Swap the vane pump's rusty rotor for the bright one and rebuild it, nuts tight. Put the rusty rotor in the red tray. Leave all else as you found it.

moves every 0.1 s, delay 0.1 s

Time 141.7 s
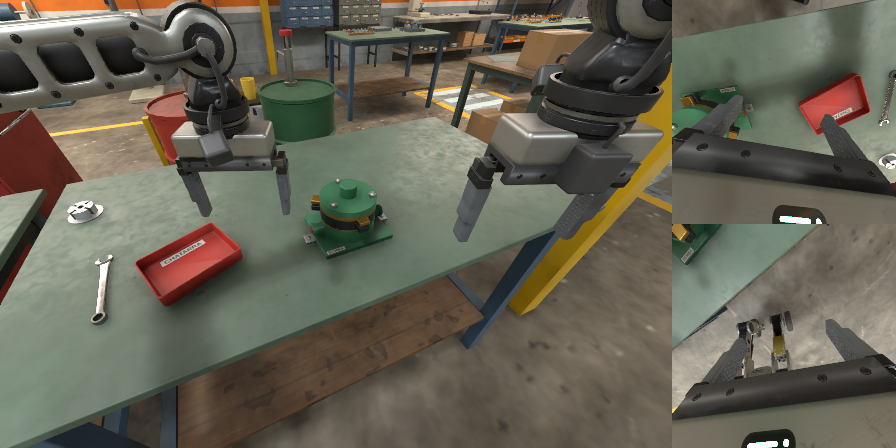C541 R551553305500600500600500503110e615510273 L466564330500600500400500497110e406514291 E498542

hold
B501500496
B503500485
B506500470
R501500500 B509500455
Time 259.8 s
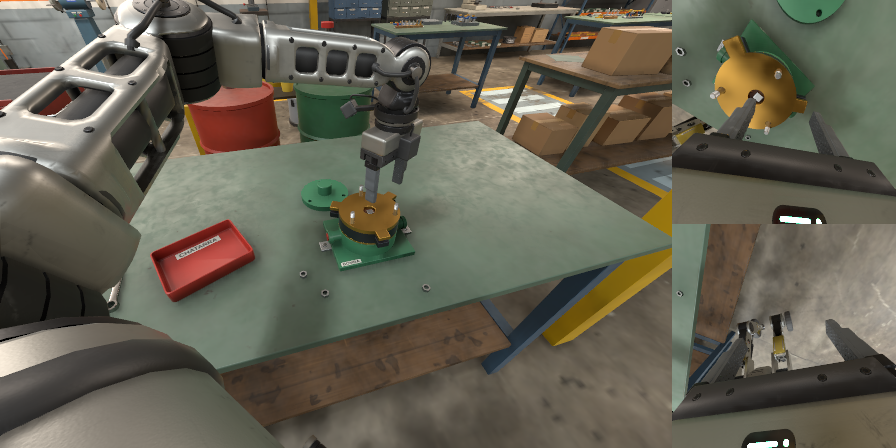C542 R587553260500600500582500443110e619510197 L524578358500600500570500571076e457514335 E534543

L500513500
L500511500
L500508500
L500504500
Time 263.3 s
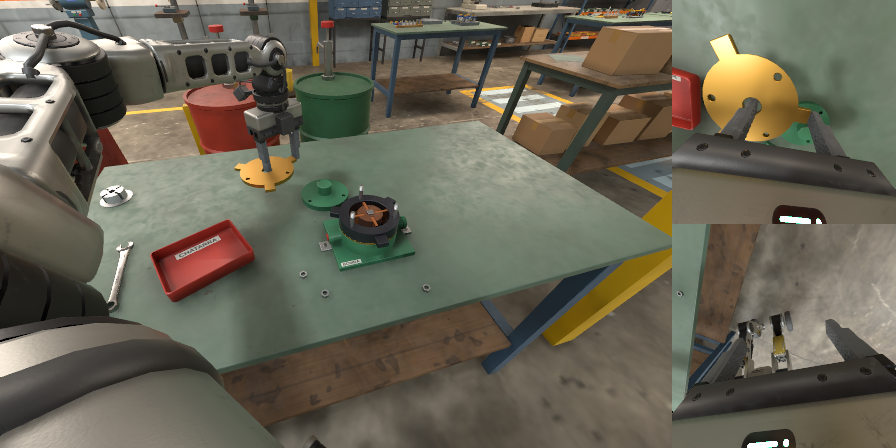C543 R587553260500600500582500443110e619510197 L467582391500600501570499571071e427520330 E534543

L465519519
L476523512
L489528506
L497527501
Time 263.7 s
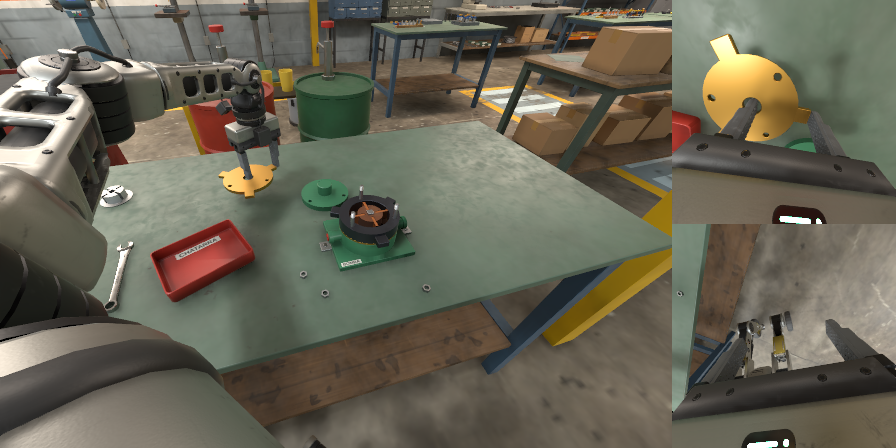C543 R587553260500600500582500443110e619510197 L454593398500600501570499571071e427526331 E534543

L500522499
L501514499
L501507499
L500501499
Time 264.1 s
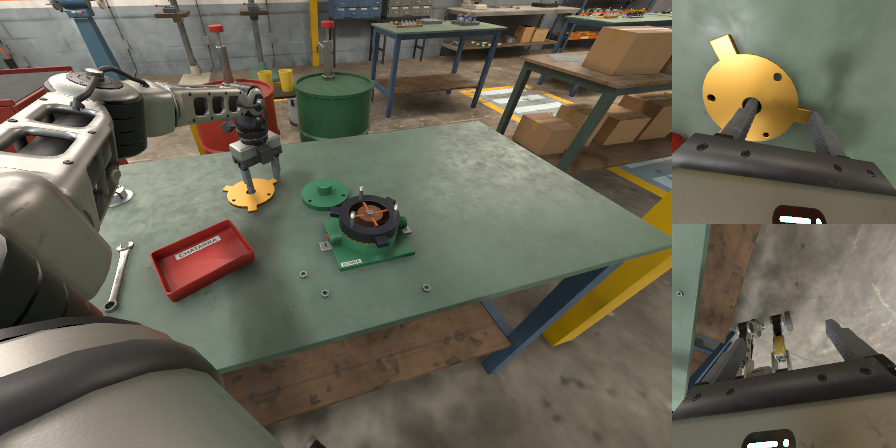C543 R587553260500600500582500443110e619510197 L453603398500600501570499571071e429530332 E534543

hold
hold
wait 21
L500500500500500500510
L500500500500500500505
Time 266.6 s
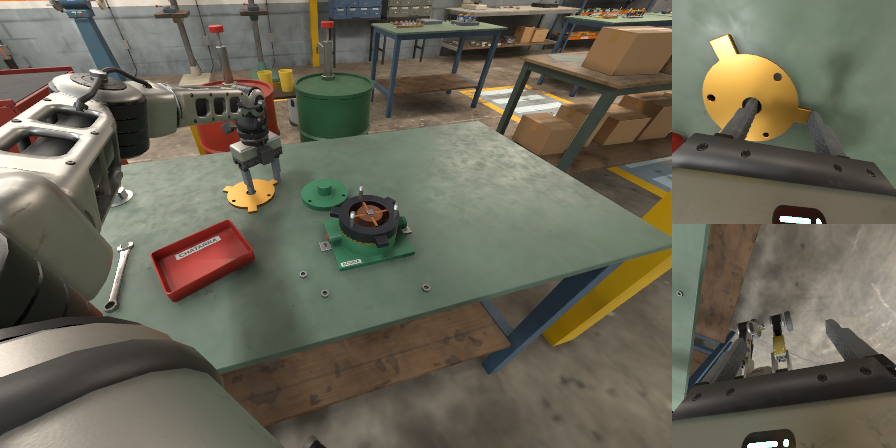C543 R587553260500600500582500443110e619510197 L453603398500600501570500571071e430531332 E534543

hold
L500499500
L500492500
L499486500500500500488
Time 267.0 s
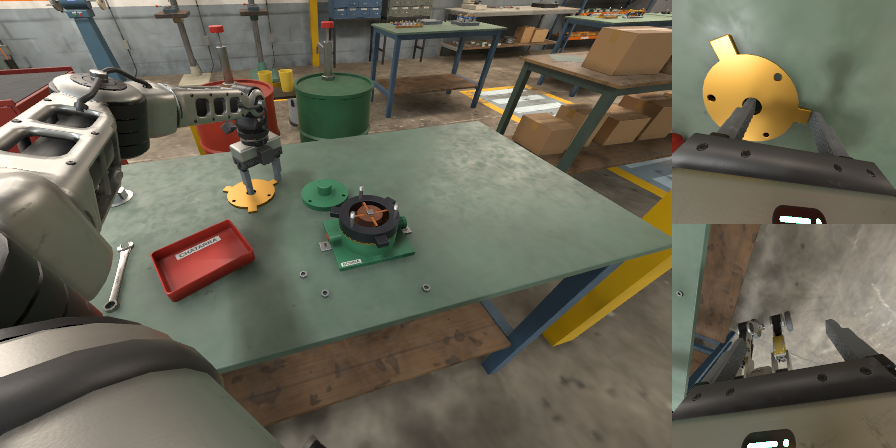C542 R587553260500600500582500443110e619510197 L453603399500600501570500571076e430531332 E534543

L493486499500500501500
L485489498501500502500e489492495
L472493496503501502500e479491491
L460497495504502503500e471497486
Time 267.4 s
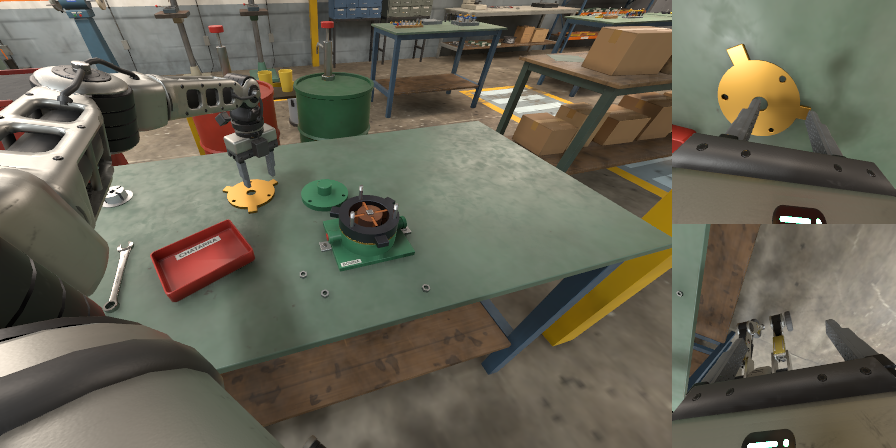C543 R587553260500600500582500443110e619510197 L450597398498600501570500571064e427528331 E534543

L453499494504502504500e469500482
L451498494505502505500
L450498494505502505500
L450498494505502504500
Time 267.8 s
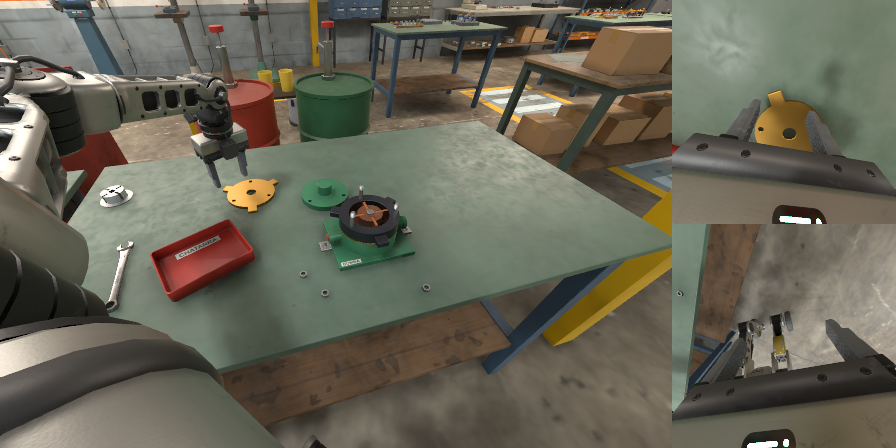C542 R587553260500600500582500443110e619510197 L430596396493599508572500569064e413527324 E534543

L450498494505502504500
L450497494505502505500
L449497495505502505500
L450498495505503505500
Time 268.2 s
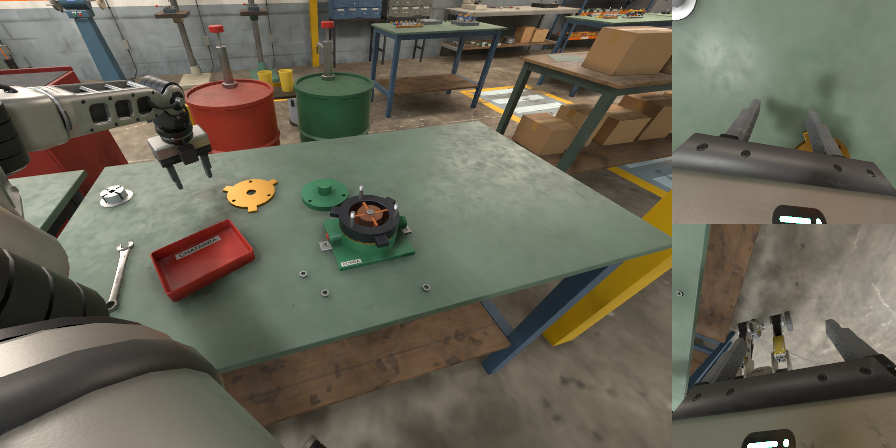C542 R587553260500600500582500443110e619510197 L408595393486598516574499567064e402529314 E534543

L450498494505502505500
L450497494505502504500
L449497494505502504500
L450497494505502505500
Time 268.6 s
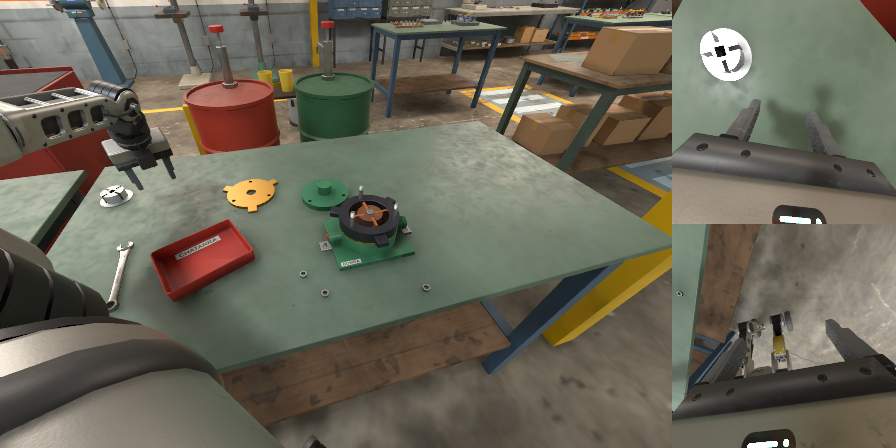C542 R587553260500600500582500443110e619510197 L386594391481595524577499564064e395531306 E534543

L453498494504502505500
L457498495504502504500
L468498496504501503500
L479499497503501502500
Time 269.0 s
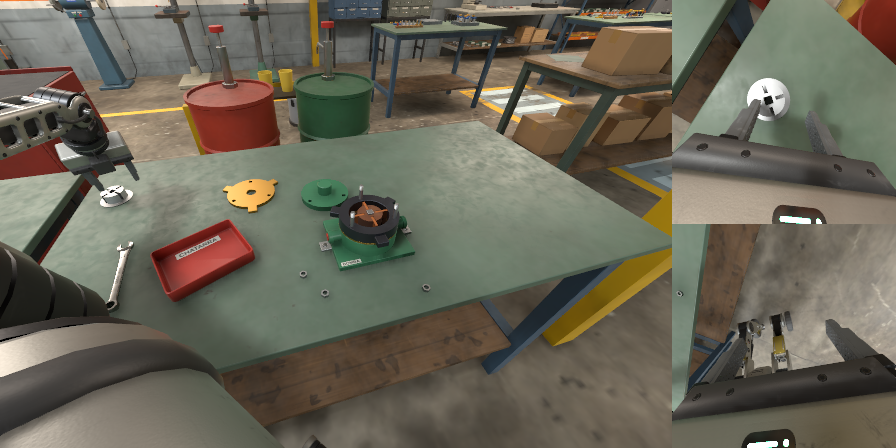C542 R587553260500600500582500443110e619510197 L365593388476592531579500561064e392532301 E534543

L490499499
L497500500500500501500
hold
hold
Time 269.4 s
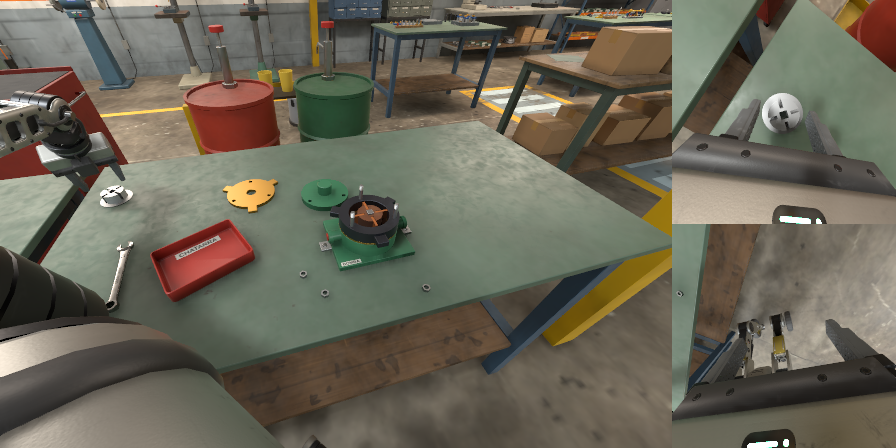C542 R587553260500600500582500443110e619510197 L359592388474590534580500561064e391533300 E534543

L502505500
L503510500
L503515500
L502517500
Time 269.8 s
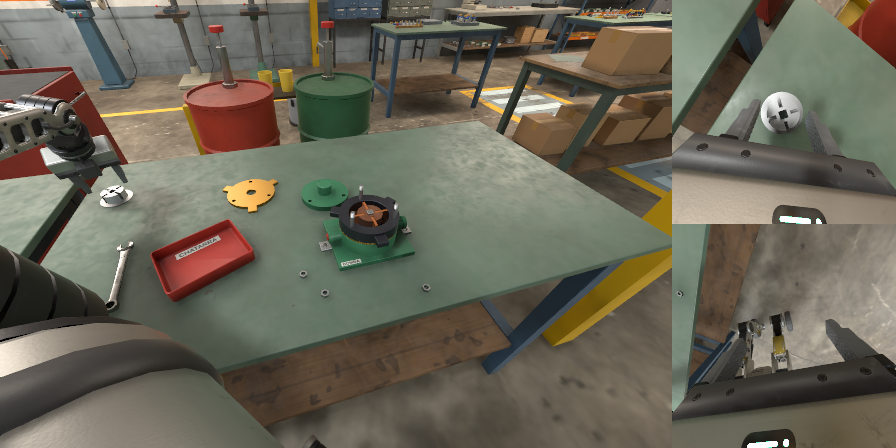C542 R587553260500600500582500443110e619510197 L360594388474590534580500561064e391533300 E534543

L501515500500500499500
L500511500
L500506500
hold
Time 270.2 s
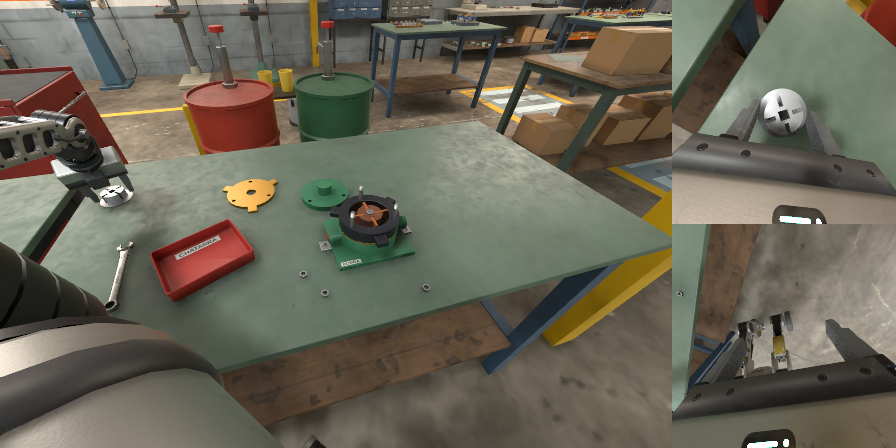C542 R587553260500600500582500443110e619510197 L360601388475591534579500561064e392532302 E534543

hold
hold
L500500500500500500460
L500500500500500500460
L500500500500499500460
